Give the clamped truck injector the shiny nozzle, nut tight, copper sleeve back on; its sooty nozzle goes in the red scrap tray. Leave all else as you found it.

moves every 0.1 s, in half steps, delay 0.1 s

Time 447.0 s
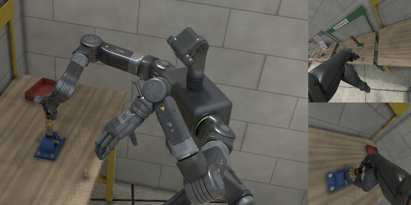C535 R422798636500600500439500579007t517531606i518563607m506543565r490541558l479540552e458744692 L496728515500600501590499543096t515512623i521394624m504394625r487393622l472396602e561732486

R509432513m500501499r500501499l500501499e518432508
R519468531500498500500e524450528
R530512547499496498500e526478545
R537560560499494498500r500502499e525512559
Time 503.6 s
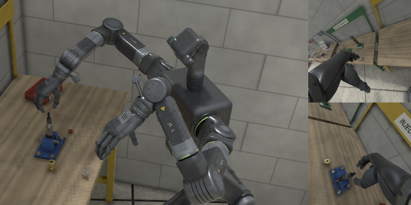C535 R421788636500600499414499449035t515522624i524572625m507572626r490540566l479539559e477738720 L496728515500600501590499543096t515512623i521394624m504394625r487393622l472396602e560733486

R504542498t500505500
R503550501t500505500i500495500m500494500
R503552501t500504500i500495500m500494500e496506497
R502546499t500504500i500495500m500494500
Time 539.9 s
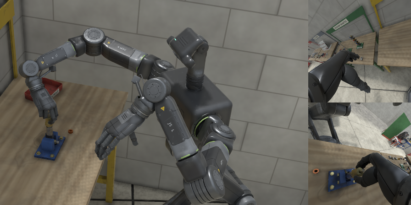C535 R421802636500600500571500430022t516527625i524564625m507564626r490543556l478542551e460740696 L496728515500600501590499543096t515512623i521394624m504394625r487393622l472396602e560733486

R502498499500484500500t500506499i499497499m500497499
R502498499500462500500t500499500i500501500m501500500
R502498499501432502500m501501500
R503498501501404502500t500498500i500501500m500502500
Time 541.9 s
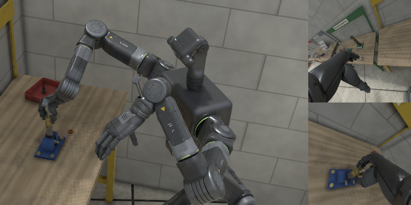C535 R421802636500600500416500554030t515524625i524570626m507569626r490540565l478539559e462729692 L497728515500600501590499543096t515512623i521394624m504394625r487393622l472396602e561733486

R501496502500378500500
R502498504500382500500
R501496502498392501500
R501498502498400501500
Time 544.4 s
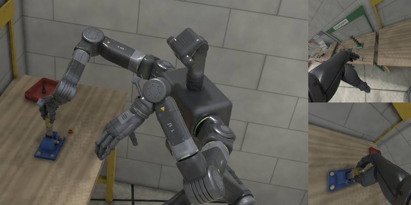C535 R421802636500600500439500579022t514528624i524564626m506565626r491540558l479540553e459738692 L496728515500600501590499543096t515512623i521394624m504394625r487393622l472396602e560733487

R503498501500618500500t502515496l500501499e486472415
R503498501500618500500r500501499e491482428
R503498501500616500500r500501499l500501499e490498439
R503498501500616500500
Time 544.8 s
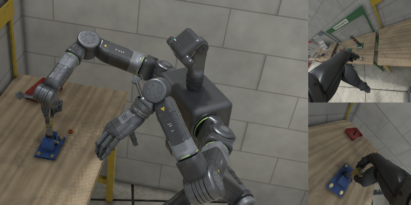C535 R421802636500600500511500599022t515528624i524565626m506565626r490541557l479541552e456733676 L496728515500600501590499543096t515512623i521394624m504394625r487393622l472396602e560733487

R503498501500618500500
R503498501500616500500r500502499l500501500
R503498501500616500500
R503498501498616501500e500518525
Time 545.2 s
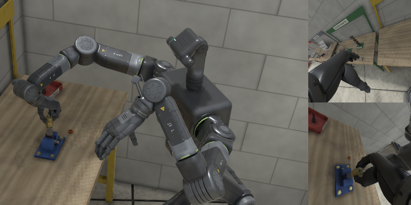C535 R421802636500600501577499564022t515528624i524565626m506565626r490542556l478542551e454737670 L496728515500600501590499543096t515512623i521394624m504394625r487393622l472396602e560733487

R503498501498616501500
R503498501501616502500
R503498501500616500500
R503498501500616500500
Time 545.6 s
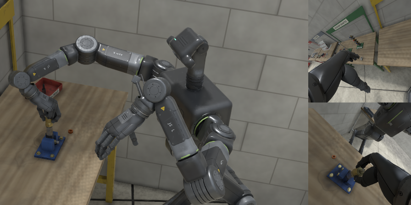C535 R421802636500600501599500483022t515528624i524564626m506565626r490543556l478542551e455740681 L496728515500600501590499543096t515512623i521394624m504394625r487393622l472396602e561733486

R503498501500618500500
R503498501500592500500
R502498499500550500500
hold
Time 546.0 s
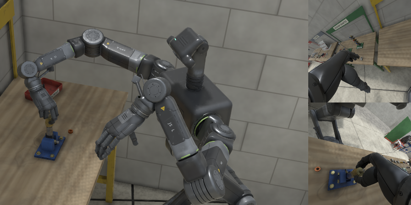C535 R421802636500600500573500432022t515528624i524564626m506565626r490543556l478542551e459740694 L496728516500600501590499543096t515512623i521394624m504394625r487393622l472396602e561733486

hold
hold
R503498501498478501500t501511497i499495498m500495498
R503498501498452501500t500503499i500498499m500498499
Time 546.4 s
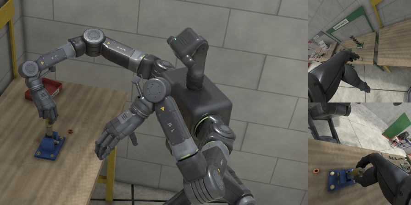C535 R421802636500600501572500430022t515528624i524564626m506565626r490543556l478542551e460741696 L496728515500600501590499543096t515512623i521394624m504394625r487393622l472396602e560733486

R503498501500416500500t500499500i500501500m500501500
R503498501500394500500t499499500i500501500m500501500
R503498501500378500500t499498500i500502500m500502500e476494404
R503498501500376500500t499498500i500502500m500502500
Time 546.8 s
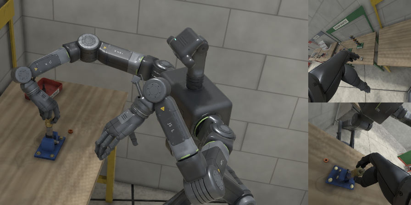C535 R421802636500600499598500479025t516526625i524566626m506566626r490543556l478542551e456742685 L496728515500600501590499543096t515512623i521394624m504394625r487393622l472396602e561733486

R503496501503376501500t500497500i500503500m500503500
R503496501503376501500t500499500r500499502l500499501
R503496501501376502500r500498504l500498503
R503496501500376500500r500499503l501498506
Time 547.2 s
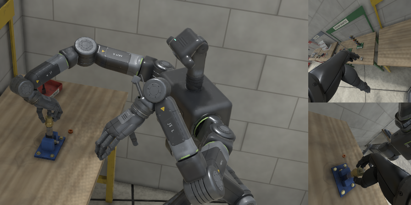C535 R421802636500600500582500557031t515524625i524569626m506569626r490542557l478542552e454739672 L496728515500600501590499543096t515512623i521394624m504394625r487393622l472396602e560733487

R503496501500376500500r500499506l500499504e506470508
R501498502502376499500
R501498502500376500500r500499504l500500502
R501498502500376500500t500501500e516474551
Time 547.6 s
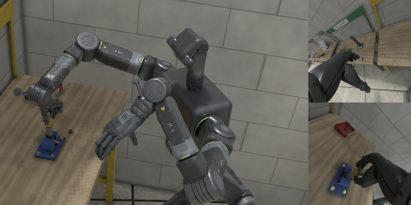C535 R421802636500600500514500599031t515524625i524569626m506569626r490541563l478540556e455734674 L496728515500600501590499543096t515512623i521394624m504394625r487393622l472396602e560733486

R503498501500376500500r500500502
R503498501500376500500l501500501
R503498501500378500500i499500500e531492588
R501498502500376500500l500500501e536514601
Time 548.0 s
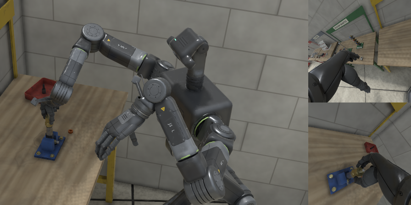C535 R421802636500600500438500578030t515525625i524569626m506569626r490540565l479540558e459730685 L497728515500600501590499543096t515512623i521394624m504394625r487393622l472396602e560733486

R501498502500376500500l500499501
R501498502500376500500
R501498502500380500500
R501498502500386500500
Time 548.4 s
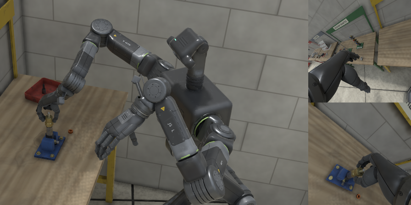C535 R421802636501600501400500508030t515525625i523570625m506569626r490540566l479539559e467734705 L496728515500600501590499543096t515512623i521394624m504394625r487393622l472396602e560733487

R501498502498394501500
R501498502497402499500
R501498502497414499500
R498498501497444499500
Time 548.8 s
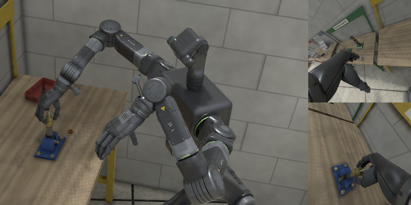C535 R422802636500600501418501443030t515525625i523570625m506569626r490540566l479539559e475740719 L496728516500600501590499543096t515512623i521394624m504394625r487393622l472396602e560733487

hold
hold
hold
R501496502501502502500t500503500i500497500m500496500
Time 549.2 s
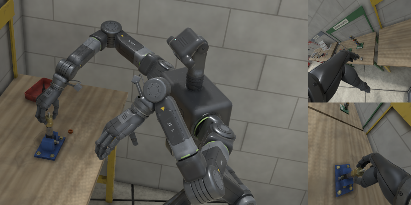C535 R421802636500600500429500429030t515525625i523570625m506569626r490540566l479539559e477742721 L496728515500600501590499543096t515512623i521394624m504394625r487393622l472396602e560733487

R501496502501506502500t500505500i500495500m500494500
R502498499500510500500t500505500i500495500m500494500
R502498499500520500500t499500500m500499500
R502500499500544500500t500506498i500497499m500497498e491504491
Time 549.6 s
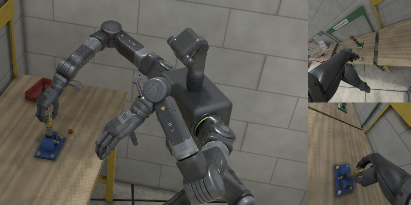C535 R421802636500600500426500433024t515527625i524566626m506566626r490540566l479539559e477742721 L496728515500600501590499543096t515512623i521394624m504394625r487393622l472396602e560733487

R503498501502572499500t502512496i500496498m500494497r500500497l500501498e479516482
R503500501500594500500t503516496i499494498m499492497l501500497
R502498499500606500500l501501497
R501498497501614502500i499493498r500500497l501501498
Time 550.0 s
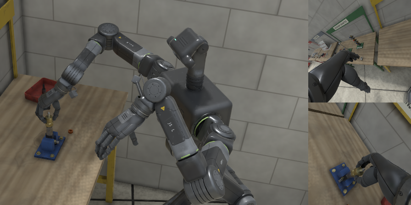C535 R421802636500600500403501474022t515528624i524566625m506565625r491540563l479539557e474744718 L496728516500600501590500543096t515512623i521394624m504394625r487393622l472396602e560733487

R501498497501618502500l500500498
R500498500501618502500r499500497l500500498e445474402
R500498500500618500500
R500498500502618499500r500501497l500501498e459480397
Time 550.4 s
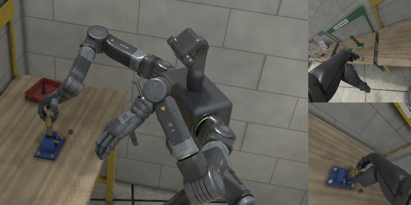C535 R421802636500600500412500548022t514528624i524565625m505564625r490540560l479540555e463740702 L496728515500600501590499543096t515512623i521394624m504394625r487393622l472396602e560733487

R500498500502618499500e468472399
R500498500502618499500e479460402
R501498502500618500500t504515496r500501498l500501498e485470413
R501498502500620500500e489482424
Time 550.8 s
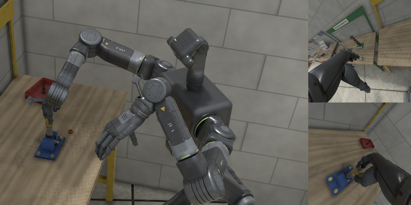C535 R421802636500600500470500595022t514528624i524565625m505564625r490541558l479541553e457735684 L496728515500600501590499543096t515512623i521394624m504394625r487393622l472396602e560733487

R501498502500618500500
R501498502500620500500r499501499
R501498502500618500500
R501498502497620499500
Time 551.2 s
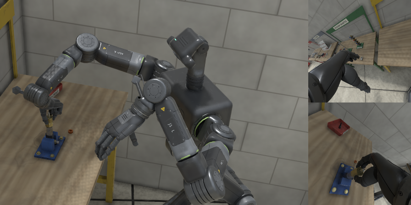C535 R421802636499600501545499589022t515528624i524565625m505564625r490542556l478542551e455735672 L496728515500600501590499543096t515512623i521394624m504394625r487393622l472396602e561733486

R502498504497618499500e495520503
R502498504498618501500
R502498504498618501500
R502498504498620501500
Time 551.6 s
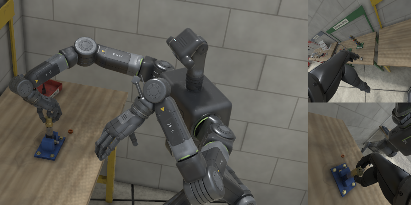C535 R421802636499600501594500533022t515528624i524565625m505564625r490542556l478542551e454739672 L496728515500600501590499543096t515512623i521394624m504394625r487393622l472396602e560733486

R502498504497620499500
R502498504497618499500
R502498504497618499500
R504498503497596499500
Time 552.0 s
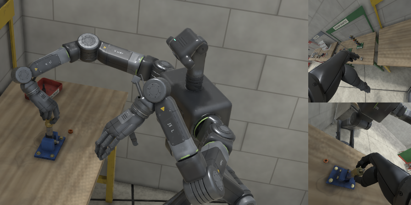C535 R421802636500600501591501458022t515528624i524565625m505564625r490542556l478542551e456741685 L496728515500600501590499543096t515512623i521394624m504394625r487393622l472396602e560733486

R503498501497556499500
R503498501498522501500
hold
hold
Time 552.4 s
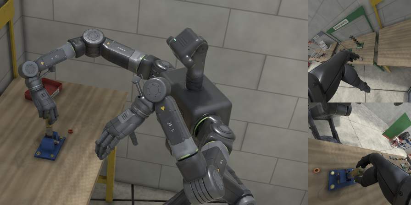C535 R421802636500600501571501430022t514528624i524565625m505564625r490542556l478542551e460741696 L496728515500600501590499543096t515512623i521394624m504394625r487393622l472396602e560733486

R503498501498478501500t503511497i498495499m501495498
R503498501498452501500t501504499i499498499m500498499
R503498501500416500500t500499500i501500500m500501500
R503498501500392500500t499499500i501501500
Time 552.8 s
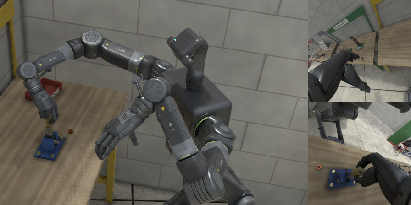C535 R421802636500600501583501445023t515527624i523566625m506565625r490542556l478542551e459742693 L496728515500600501590499543096t515512623i521394624m504394625r487393622l472396602e560733487

R502498499499378498500t499498500i500502500m500502500
R501496497499376498500t499498500i500503500m500502500e482490412
R502496499500376500500i500501500
R502496499500374500500
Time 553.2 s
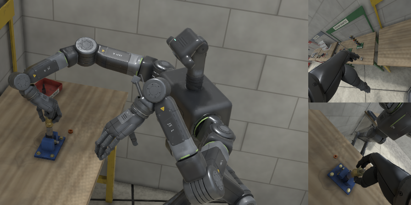C535 R421802636500600500598500519028t514525624i524568625m505568626r490542556l478542551e454742677 L496728515500600501590499543096t515512623i521394624m504394625r487393622l472396602e560733487

R503496501500374500500m500501500r500498503l500500502e504462466
R500498500500374500500t501500500i500501500m501501500r500498506l500499503
R501498502500376500500r500498506l501497504
R501498502500376500500r500500503l501498505
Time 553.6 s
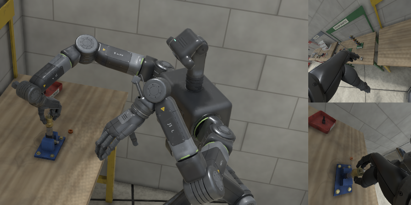C535 R421802636500600500552500585029t515524624i524568625m506569626r490540560l478541554e455735671 L497728515500600501590499543096t515512623i521394624m504394625r487393622l472396602e560733487

R501496502500378500500r500500502l500500503e514464535
R501498502500376500500r500500502l500500503
R503498501500376500500e518486567
R503500501500376500500r500500502
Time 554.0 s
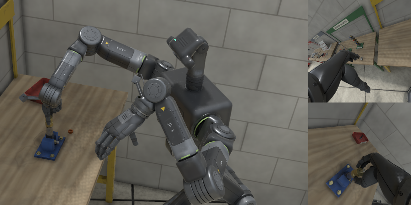C535 R421802636500600500464500593029t515525624i524569625m506569626r490540564l478539558e458729681 L497728515500600501590499543096t515512623i521394624m504394625r487393622l472396602e560733487

R503498501500376500500r500500502l501500501
R501498502500378500500r500500502
R503498501500378500500
R503496501500378500500e549550612
